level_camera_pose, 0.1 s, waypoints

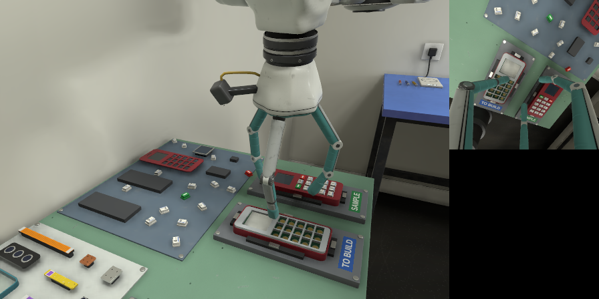R 88 254 387, 7 99 14, 44 -16 89, 76, tips 0 -45 199, 38 22 200, -39 22 199. Base. Camera 1105, 0 43 90, 100 1 0
R522564347507599514544484589076t500500500i500500500m500500500 B500500500

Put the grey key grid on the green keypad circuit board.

R522564346507599513544485589077 B500499500
